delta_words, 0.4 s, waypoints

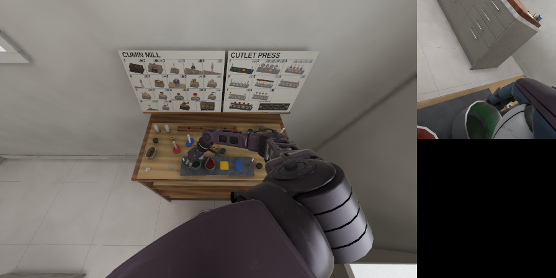R -67 698 294, 0 100 0, -87 0 -49, 54, tips 13 9 105, 20 77 107, 5 75 105, -8 35 48, -18 34 43. Base. Head -30 57. Camera 764, 0 84 54, 100 0 0

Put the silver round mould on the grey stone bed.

R down 10 away 1 ccw 1 close 15t498517497i500498500m500485498r500501499l500501499 B500500500
